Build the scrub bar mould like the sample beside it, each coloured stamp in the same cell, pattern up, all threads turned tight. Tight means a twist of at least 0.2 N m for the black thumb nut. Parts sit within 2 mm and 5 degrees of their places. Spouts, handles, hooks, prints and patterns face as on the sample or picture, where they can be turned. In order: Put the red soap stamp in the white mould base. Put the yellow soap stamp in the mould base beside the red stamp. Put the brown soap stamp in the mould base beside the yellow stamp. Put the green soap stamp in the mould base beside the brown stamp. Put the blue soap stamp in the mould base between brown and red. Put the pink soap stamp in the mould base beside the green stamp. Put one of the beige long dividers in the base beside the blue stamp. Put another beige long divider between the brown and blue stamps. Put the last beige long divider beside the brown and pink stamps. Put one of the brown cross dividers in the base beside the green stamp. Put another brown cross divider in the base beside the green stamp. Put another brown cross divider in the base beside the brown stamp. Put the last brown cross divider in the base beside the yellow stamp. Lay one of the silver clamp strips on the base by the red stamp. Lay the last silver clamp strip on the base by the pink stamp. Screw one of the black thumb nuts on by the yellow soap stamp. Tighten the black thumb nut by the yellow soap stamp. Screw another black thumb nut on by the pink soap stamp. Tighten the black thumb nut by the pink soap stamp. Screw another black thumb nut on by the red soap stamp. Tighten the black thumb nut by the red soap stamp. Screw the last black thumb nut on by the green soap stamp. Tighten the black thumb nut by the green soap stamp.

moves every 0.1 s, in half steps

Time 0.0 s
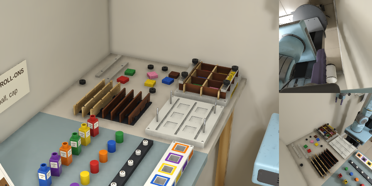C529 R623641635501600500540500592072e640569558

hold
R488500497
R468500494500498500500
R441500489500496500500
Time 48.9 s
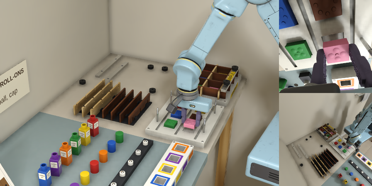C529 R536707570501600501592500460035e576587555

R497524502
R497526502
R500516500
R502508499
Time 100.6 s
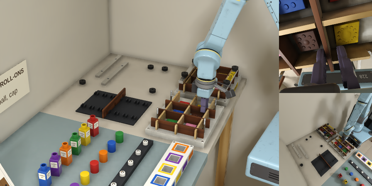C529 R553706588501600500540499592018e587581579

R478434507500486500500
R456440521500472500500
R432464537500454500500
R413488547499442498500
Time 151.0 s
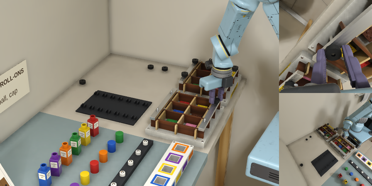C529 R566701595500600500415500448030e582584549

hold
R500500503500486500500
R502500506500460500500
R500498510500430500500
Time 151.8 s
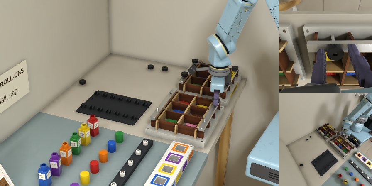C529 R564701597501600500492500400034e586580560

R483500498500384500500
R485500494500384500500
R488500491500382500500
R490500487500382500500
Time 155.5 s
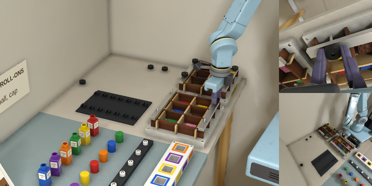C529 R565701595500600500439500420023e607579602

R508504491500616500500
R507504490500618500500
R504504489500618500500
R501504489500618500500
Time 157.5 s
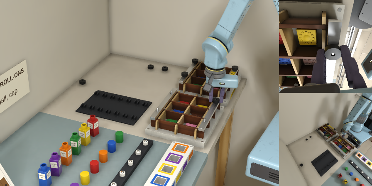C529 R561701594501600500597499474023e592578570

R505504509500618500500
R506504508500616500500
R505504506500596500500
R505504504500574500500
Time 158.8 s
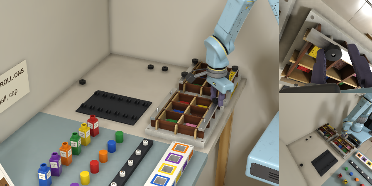C529 R562701596500600500542500409034e588579564

R498474504
R489466521500488500500
R471474550500464500500
R454484578500446500500
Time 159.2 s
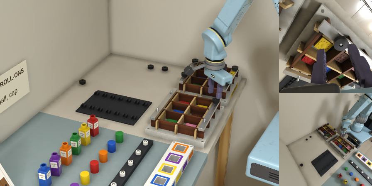C529 R559695601500600500553500415034e591578566

R450494586502440499500
R447498589503436500500
R447500589501434502500
R448498590500434500500
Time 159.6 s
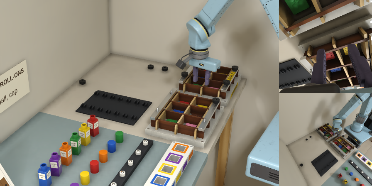C529 R548694621500600500586500449034e583583578

R449500587500434500500
R447500589501434502500
R448500590501434502500
R447500589500434500500
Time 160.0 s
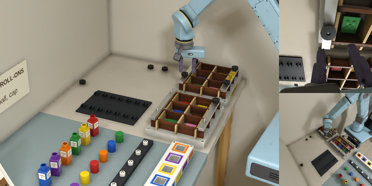C529 R537694640501600500600499497034e577590593

R447500589500436500500
R449500587501436502500
R449500587501434502500
R449504587501436502500
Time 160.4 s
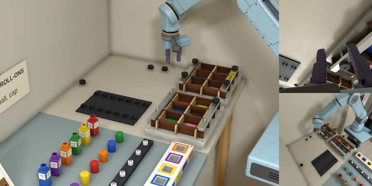C529 R526694660501600500589499545034e573601608

R452508582501440502500
R456514577500442500500
R456522574500444500500
R462532565501452502500
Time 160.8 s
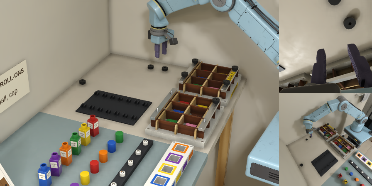C529 R516697677501600500562500579034e569618623

R470542553501462502500
R478548537501474502500
R486544518500486500500
R494528505
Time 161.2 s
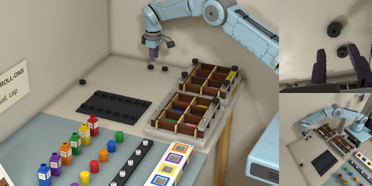C529 R511706686501600500544500590034e566632630

R497514500501498502500
hold
hold
hold
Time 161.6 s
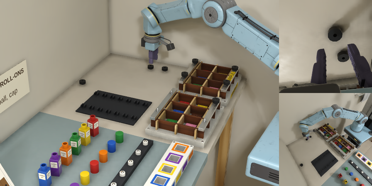C529 R511708686500600500543500590034e566633630

R495510506
R489522511
R489532511
R493532510
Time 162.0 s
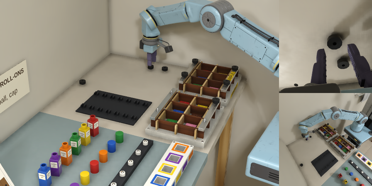C529 R509712687500600500543500590034e565638632

R496528508
R499522506500500497466
R501510502
R500504500500500500500
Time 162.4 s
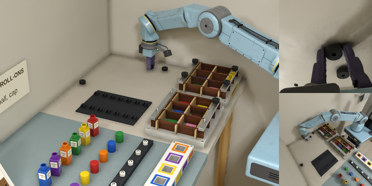C529 R509717689502600501543499590025e563643633

hold
R500498500
R500480500
R502458496500498500500
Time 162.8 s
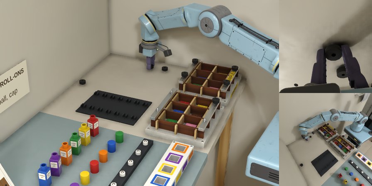C529 R509715689501600500543499590025e564642632

R511444471500480500500
R519440445500458500500
R526452425500444500500
R530470414500434500500
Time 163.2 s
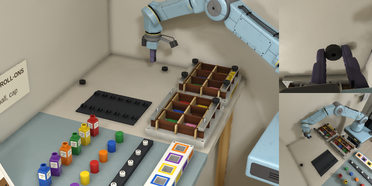C529 R512704679501600501518499598025e568624627

R534482406499428498500
R536486399499424498500
R538490395500420500500
R540492394500420500500
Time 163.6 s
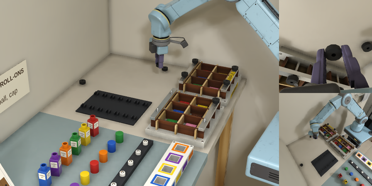C529 R520700657501600501461499592025e577605618

R538494395499420498500
R537492394499420498500
R538492395499420498500
R541492396499420498500
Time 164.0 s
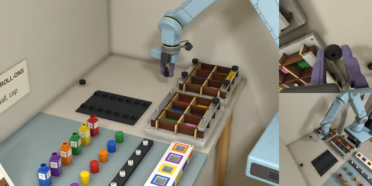C529 R528699634501600501415500553025e585594611

R539494397499420498500
R536494396500420500500
R535492395499422498500
R538492395499422498500
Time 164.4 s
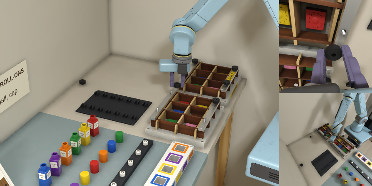C529 R536697611501600501400501495025e591586603

R538494395497420500500
R538492398497422500500
R536492399499424498500
R534494400499424498500
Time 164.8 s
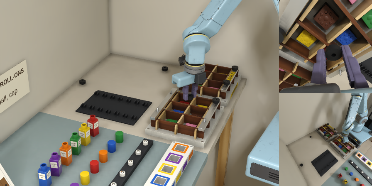C529 R544695589501600501420501440025e595581596

R532494407499428498500
R531494413499434498500
R525494428498446501500
R517496447498460501500
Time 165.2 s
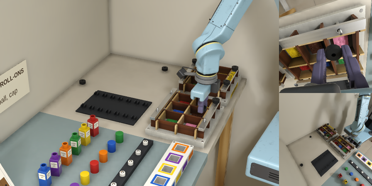C529 R550694570501600501459501409025e597579590

R510498470499478498500
R503500488499492498500
hold
hold
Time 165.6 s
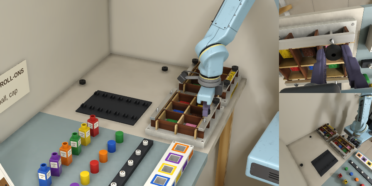C529 R552694566501600500469501405025e596579589

R500502500
R498510501
R497518500500498503500
R497518500500494503500
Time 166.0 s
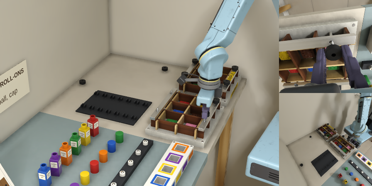C529 R551697566500600500470500405025e595580589

R498514501500486500500
R494510502500466500500
R494508502500446500500
R493506500500436500500
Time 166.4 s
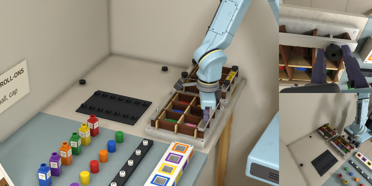C529 R550699566500600500500500400025e592582592

R493504500500440500500
R496502501500464500500
hold
hold
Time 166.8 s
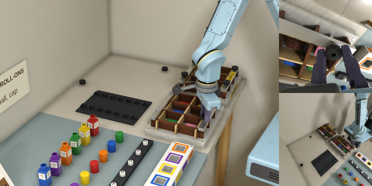C529 R550699566500600500522500402025e590584596

R500506500
R502512499500504500500
R504510499500526500500
R506504501500554500500
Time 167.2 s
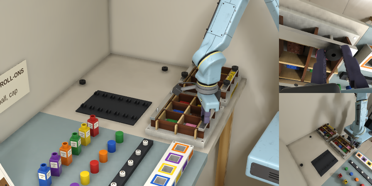C529 R550700566500600500509500400025e590584595

R509504498500582500500
R510504497500604500500
R511504494502614499500
R510504493500618500500
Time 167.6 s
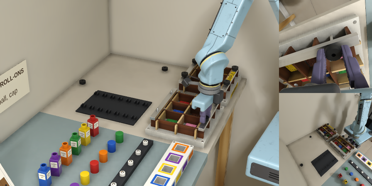C529 R552700565500600500438500422024e591581587

R507504490500620500500
R506504488500622500500
R503504488500618500500
R500504487499620498500
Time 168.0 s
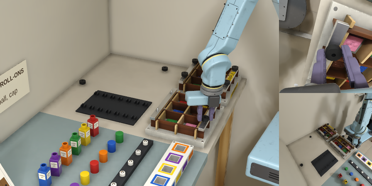C529 R553700563500600500400500499024e592578578

R497504487499620498500
R494504489500618500500
R491504489500620500500
R490504490499620498500
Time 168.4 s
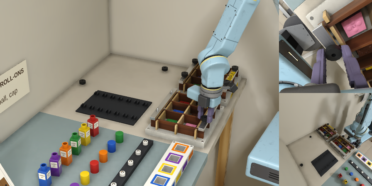C529 R552700561500600500436500577024e591578570

R488504494499618498500
R488504497500620500500
R487504500500620500500
R487504503499620498500
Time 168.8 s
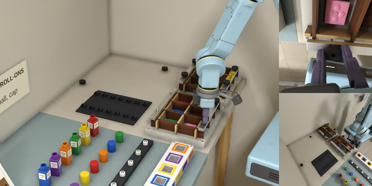C529 R550700560500600500519500598024e590578563

R488504504499620498500
R489504506500618500500
R492504509500618500500
R493504510500620500500
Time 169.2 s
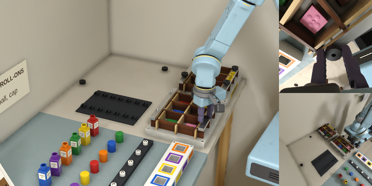C529 R548700562500600500588500548024e589579557

R497504512500620500500
R499504511500620500500
R501504512500620500500
R504504512500620500500
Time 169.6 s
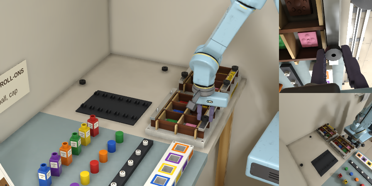C529 R548700564500600501593500462024e588580551

R507504510500620500500e497510460
R509504508500620500500e497510457
R509506505500618500500e496512458
R512506503500618500500e497512457
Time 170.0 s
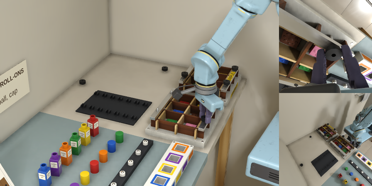C529 R550700566501600500529500404024e588581543

R513506500500620500500e498514451
R512506499500616500500
R509506495500598500500
R506506495500576500500
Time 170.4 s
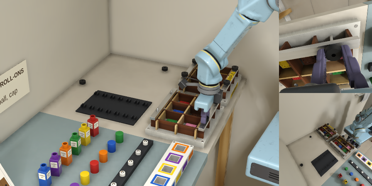C529 R552700566500600500454500411024e588584533

R503506498500546500500
hold
hold
R499504498500500500510
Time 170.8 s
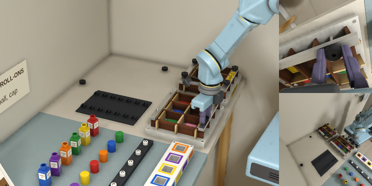C529 R552700565500600500443500418024e588585530

R499504498500500500509
hold
hold
R499502498500498500500
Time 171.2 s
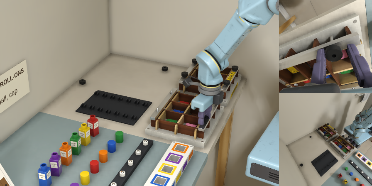C529 R552701566500600500443500418034e588586530

R498500504500476500500
R496496508502448499500
R492496509500418500500
R488498504500396500500
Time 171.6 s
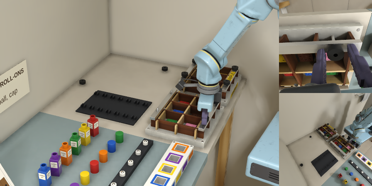C529 R551700567500600501486501401034e588584535

R484498499500386500500
R484500495500382500500
R485500494500382500500
R488500491500384500500
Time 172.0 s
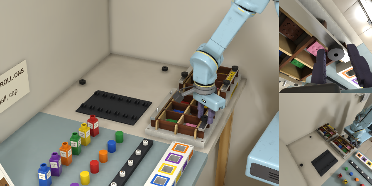C529 R548700566500600501567501426034e588581545

R490500487499384498500
R492500486499384498500
R496500485500384500500
R501500484500382500500
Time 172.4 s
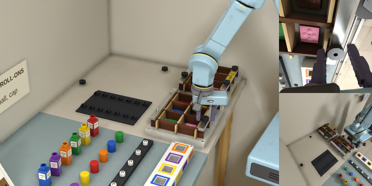C529 R547700563500600501600500506034e588580552

R503500485500384500500
R506500485500384500500
R510500487500382500500
R513500490500382500500
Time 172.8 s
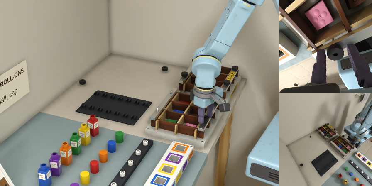C529 R548700560500600500559499581034e589579558

R515500493500382500500
R516500495500384500500
R516500498500384500500
R515500503500384500500
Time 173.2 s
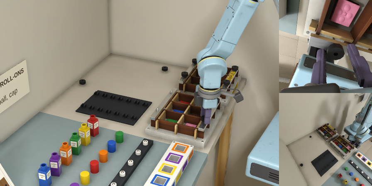C529 R551700559500600500475500597034e590578564

R513500507500384500500
R513500510500384500500
R511500511500384500500
R508500514500382500500
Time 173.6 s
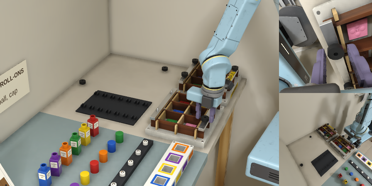C529 R554700561500600500409500542034e592578571

R504500515500384500500
R502500516500384500500
R498500517500384500500
R494500515500384500500
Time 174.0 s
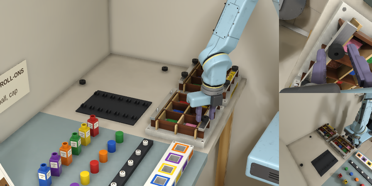C529 R554700565500600501410500457034e592578580

R491500515500382500500
R489500511500382500500
R486500505500384497500
R484500502500384497466
